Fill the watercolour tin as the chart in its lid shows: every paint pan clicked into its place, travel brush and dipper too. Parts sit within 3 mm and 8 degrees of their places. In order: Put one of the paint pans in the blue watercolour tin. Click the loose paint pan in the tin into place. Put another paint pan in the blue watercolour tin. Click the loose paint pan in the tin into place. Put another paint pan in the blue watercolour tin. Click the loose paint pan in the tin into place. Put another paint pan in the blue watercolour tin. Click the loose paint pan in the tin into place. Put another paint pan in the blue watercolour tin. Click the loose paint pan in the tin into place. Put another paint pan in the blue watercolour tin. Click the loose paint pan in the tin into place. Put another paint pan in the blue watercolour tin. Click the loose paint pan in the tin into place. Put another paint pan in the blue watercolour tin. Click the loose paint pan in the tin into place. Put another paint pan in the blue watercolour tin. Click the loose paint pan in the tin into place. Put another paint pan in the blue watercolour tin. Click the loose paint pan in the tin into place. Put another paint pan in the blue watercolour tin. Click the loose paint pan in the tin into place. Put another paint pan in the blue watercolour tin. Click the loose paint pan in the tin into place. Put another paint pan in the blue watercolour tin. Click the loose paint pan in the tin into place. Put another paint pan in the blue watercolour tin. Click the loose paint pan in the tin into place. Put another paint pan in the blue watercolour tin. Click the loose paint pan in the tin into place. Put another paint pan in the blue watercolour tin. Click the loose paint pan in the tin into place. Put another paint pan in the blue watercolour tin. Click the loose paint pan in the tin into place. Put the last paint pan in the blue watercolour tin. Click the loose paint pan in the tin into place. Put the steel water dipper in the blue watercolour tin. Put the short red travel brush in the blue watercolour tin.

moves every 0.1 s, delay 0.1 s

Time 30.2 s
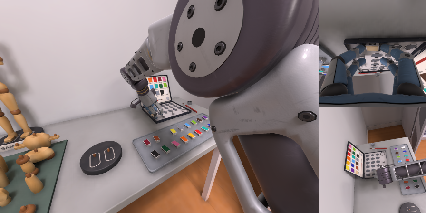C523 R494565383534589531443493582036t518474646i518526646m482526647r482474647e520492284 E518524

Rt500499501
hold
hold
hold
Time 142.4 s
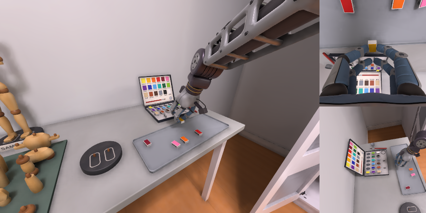C523 R518557367479591536414500449015t518484647i518516647m482510645r482490645e547474255 E518524

R474501548
R474502548500501501500t500503498i500495498m500502500r500498500
R474502548t500503499i500496499m500502501r500498501
R474502548i500497499m500503501r500498501
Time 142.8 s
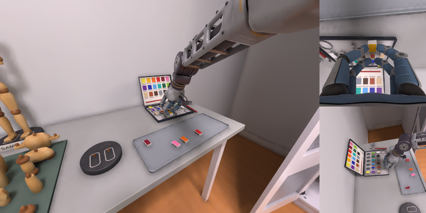C523 R508557384479591536414500450016t518484647i518515647m482512645r482489645e542481274 E518524

R474502548501501500500t500504499i500495498m500499500r500501500
R474502548i500494497
R475502546
R478501541501501501500i500495499m500500499r500500499
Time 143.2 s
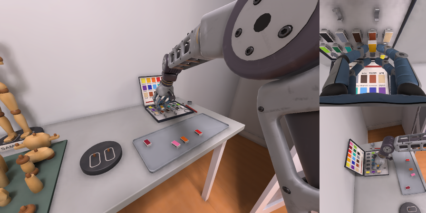C523 R496558406479591536413500451015t518484647i518515646m482511645r482489645e535493292 E518524

R482501533t500503499i500496499m500501500r500499500
R487501525m500502501
R492501516t500504498i500494498m500500501
Rm500499500r500501500
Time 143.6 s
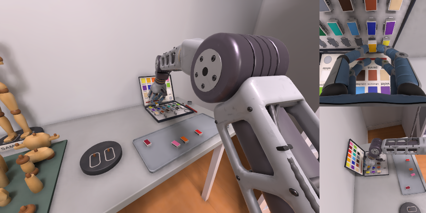C523 R491559416479591537413499451016t518484647i518516647m482513646r482488645e530503303 E518524

R499499501
hold
hold
R500507500500501500500
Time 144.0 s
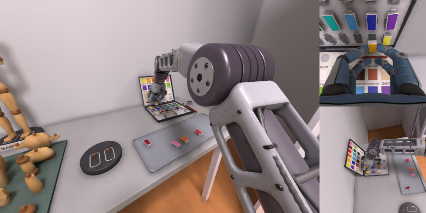C523 R490559417479591537413500451016t518484646i518516647m482511645r482489645e530503303 E518524

R500513501
R500515501
R500511500t500503500i500495499
R500507500t500501500i500498500
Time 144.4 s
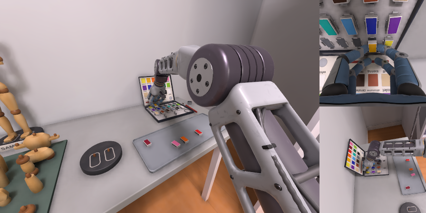C523 R490564417479591537412500452016t518484647i518516647m482511645r482489645e530504303 E518524

R500504500t500499500i500501500
Rm500501500r500499500
Rt500499499m500502500r500498500
R500499500i500502500
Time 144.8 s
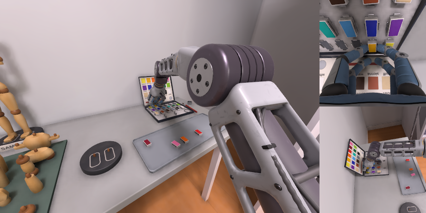C523 R490564417479591537412499452018t518482647i518516647m482512645r482488645e530504303 E518524

R500496500t500497500i500505500m500504500r500496500
R500491500t500497500i500506500m500504500r500496500
R502487501i500504500m500505500r500495500
R511489505498500504500i500501500m500504501r500495501
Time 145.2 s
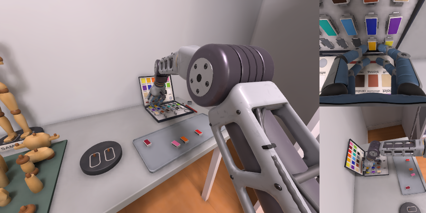C523 R491561417479591537412499452026t518479646i518521647m482517645r482484645e530504303 E518524

R519496510496500508500m500504501
R516506509r500497501
R506512504
R499518500
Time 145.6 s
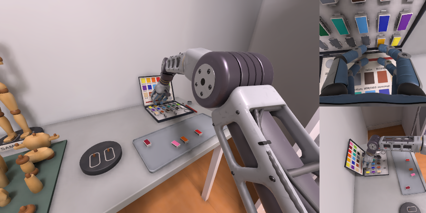C523 R495562420473590534413492452026t518479646i518521646m482520646r482480646e534506307 E518524

R498521500
R498522501499500500500
R500520501
Ri500503504
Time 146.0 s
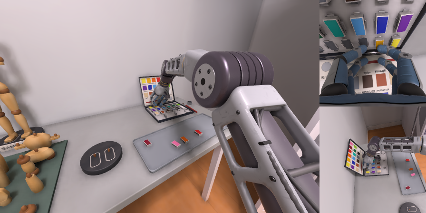C523 R494563420471590534413490452023t518479646i518519643m482520646r482480646e534506307 E518524

Ri500503505
Ri500504506
R501512501
R501500501i500505507
R502489497
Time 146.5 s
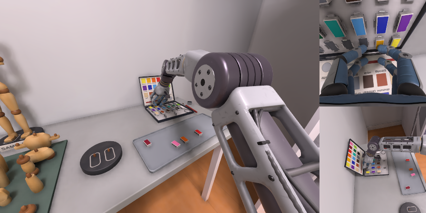C523 R495563420471590533413489453024t518479646i518519645m482520646r482480646e534507307 E518524

R503480490i500505504
R506478476i500501500
R512488461501499498500i500498497
R516496449i500497497
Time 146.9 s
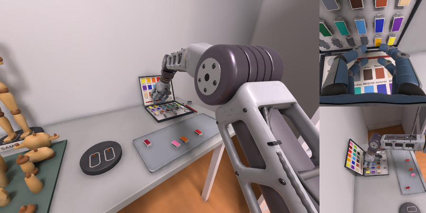C523 R498556411473590533413491452027t518479646i518523649m482520646r482480646e536497298 E518524

R517500445501499498500
R517502444
R517502445500499498500
R517502445500498498500
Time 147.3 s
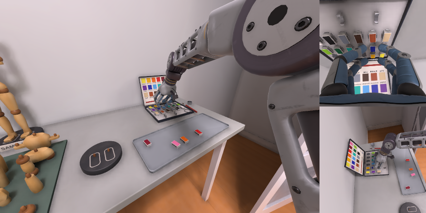C523 R504556392474590535413494451026t518479646i518521647m482520646r482480646e542483276 E518524

R517502445
R517502445500499499500
R517502445500499498500
R517502445500498498500
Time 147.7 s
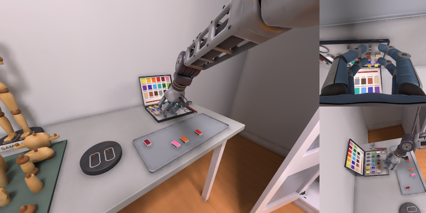C523 R512557367475590535414496449025t518479646i518521647m482520646r482480646e547475255 E518524

R518502445
R517501448500499498500
R514501453500499498500
R511501461500498498500
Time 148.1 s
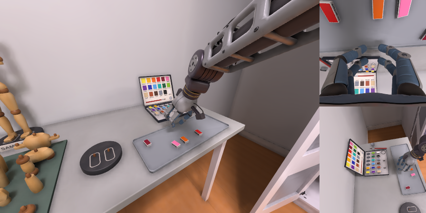C523 R518558348476590536415498448025t518479646i518521647m482520646r482480646e551471235 E518524

R509501471
R506501482500499499500
hold
R500500498
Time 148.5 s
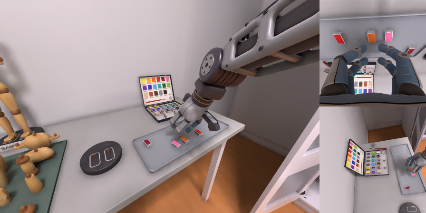C523 R522558337477590536416500446025t518479646i518521647m482520646r482480646e553471226 E518524

hold
hold
R501508501
R502516501
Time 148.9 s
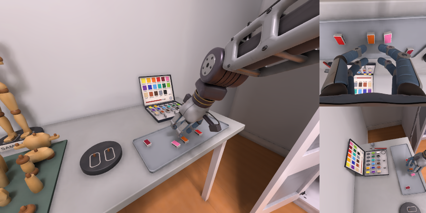C523 R522560337477591536416500446025t518479646i518521647m482520646r482480646e552471227 E518524

R502519501
R501515501t500501500i500498500m500499500r500501500
R501511501t500505500i500495500m500496500r500504500
R500507500i500495500
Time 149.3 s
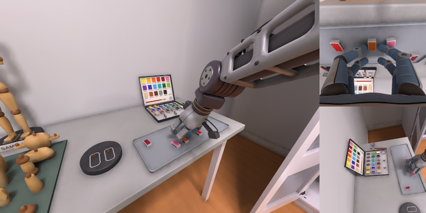C523 R522566338477591536416500446020t518482646i518518647m482518646r482482646e552471229 E518524

R500504500t500504500m500496500r500504500
Rt500504499i500492498m500494499r500506499
Rt500514494i500477490m500480491r500520491
Rt500523488i500465481m500468482r500531482
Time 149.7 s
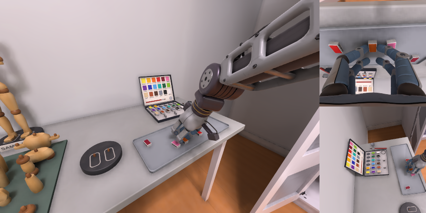C523 R522566338477591536416499446014t518485646i518515646m482506643r482494642e552471230 E518524

Ri500468483m500474485r500525485
R500497500t500519491i500473487m500484492r500516492
R500489500t500517493i500475489m500486494r500514494
R499480505t500514494i500479491m500490496r500510496
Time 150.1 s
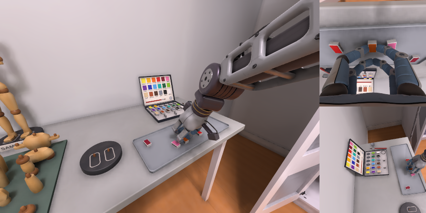C523 R522563338477591536416500446013t518485646i518514646m482505643r482495642e552471229 E518524

R496474515t500508498i500487496m500498500r500502500
R492478530t500505498i500491497m500501501r500499501
R488489544500501500500i500492498m500502501r500498501
R486499552t500504499i500494498m500503501r500497501
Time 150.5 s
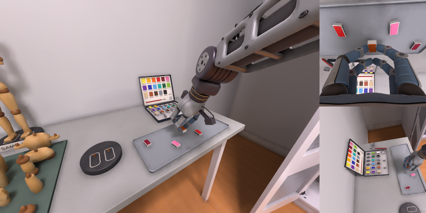C523 R519556348477591536416500447015t518484646i518515646m482507644r482493644e550472237 E518524

R485502555500502500500i500495499m500504501r500496501
R485502554
R485502554i500494498m500502500
R485502555501501500500
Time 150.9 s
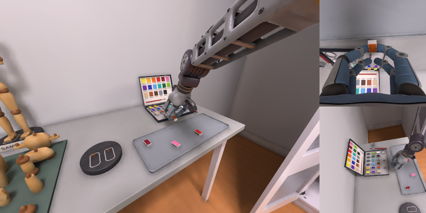C523 R513557370478591535415500448016t518484647i518516647m482511645r482489645e546475259 E518524

R485502555
R485502554501502500500i500494498
R486501554
R485502555i500493498m500499500r500501500
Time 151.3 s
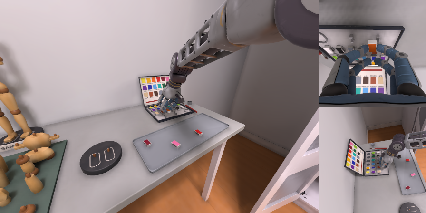C523 R507558392479591536414500450015t518484647i518515647m482511644r482489645e541484279 E518524

R485502555501501501500i500494498m500500501r500500501
R486502552i500493498m500499500r500501500
R488501546501502500500t501505498
R490501538
